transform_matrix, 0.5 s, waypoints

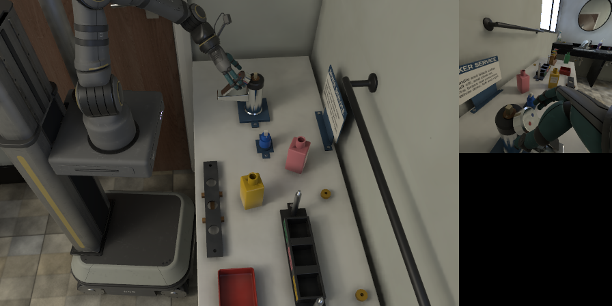R 423 182 163, 62 13 -77, 13 -99 -6, 63, tips 13 2 105, 18 77 106, 3 77 106. Base. Camera 428 -743 1007, -2 60 -80, 100 4 0
matrix: 0.771 0.133 0.623 0.423 0.064 -0.989 0.132 0.182 0.634 -0.062 -0.771 0.163; gripper: 0.063; thumb: 0.013 0.002 0.105; index: 0.018 0.077 0.106; middle: 0.003 0.077 0.106
base: 0.000 0.000 0.000

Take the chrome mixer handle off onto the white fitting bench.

matrix: 0.771 0.134 0.622 0.429 0.064 -0.989 0.133 0.185 0.633 -0.063 -0.771 0.153; gripper: 0.062; index: 0.018 0.077 0.105; middle: 0.004 0.077 0.106
